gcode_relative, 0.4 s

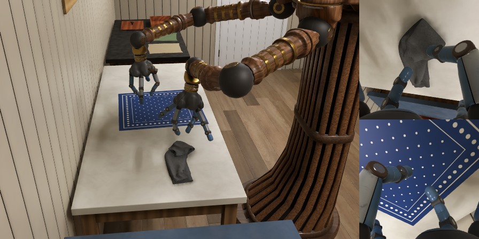R 765 -154 918, -9 0 -100, 100 -4 -9, 40, tips 0 -29 179, 146 0 157, 0 30 179, -146 0 157. L 573 204 898, 18 19 -97, -65 -71 -26, 44, tips 0 32 179, 146 0 157, 0 -32 179, -146 0 157. Base. Camera 588 1584 1689, 0 -88 -47, -100 0 0

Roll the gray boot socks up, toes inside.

T1 G91 G1 X-0.1 Y0.0 Z0.1 A0.0 B0.0 C0.0 S40.5
T2 G91 G1 X6.7 Y12.2 Z-8.0 A-3.1 B2.7 C-0.2 S49.0
T2 M100 (thumb) 0.0 1.9 0.0
T2 M100 (middle) 0.0 -2.8 -0.1
